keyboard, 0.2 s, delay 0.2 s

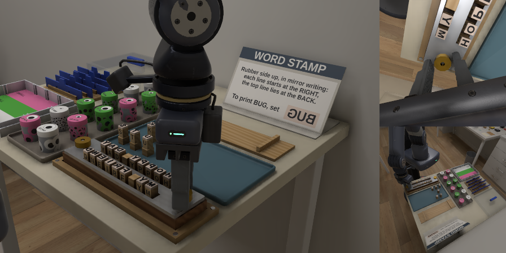R -6 287 432, -1 100 0, 11 0 99, 32. Base. Camera 333, 0 41 91, 100 -1 0

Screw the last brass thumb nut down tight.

> s1 q26
